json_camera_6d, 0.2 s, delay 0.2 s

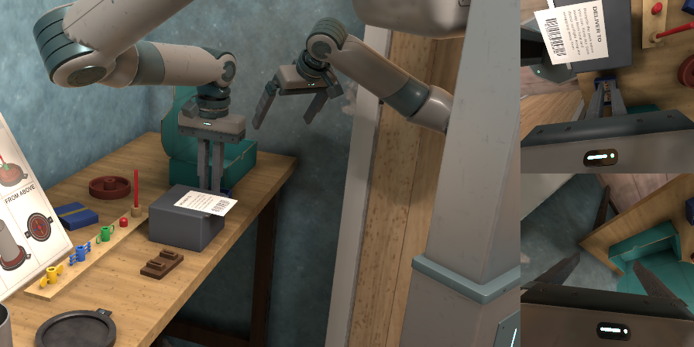R 53 -125 1451, -31 56 77, -88 12 -45, 128. L -105 34 1294, -6 92 38, -95 -17 26, 15. Base. Camera 575, 6 -92 -37
{"right": {"position": [0.053, -0.125, 1.451], "rotation": [0.347, 0.819, -0.456, -0.884, 0.123, -0.451], "gripper": 0.128}, "left": {"position": [-0.105, 0.034, 1.294], "rotation": [-0.309, 0.343, -0.887, -0.949, -0.174, 0.263], "gripper": 0.015}, "base": [0.000, 0.000, 0.000]}

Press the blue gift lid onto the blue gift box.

{"right": {"position": [0.053, -0.125, 1.451], "rotation": [0.347, 0.820, -0.456, -0.884, 0.123, -0.451], "gripper": 0.128}, "left": {"position": [-0.150, -0.053, 1.244], "rotation": [-0.097, 0.370, -0.924, -0.993, -0.094, 0.066], "gripper": 0.053}, "base": [0.000, 0.000, 0.000]}
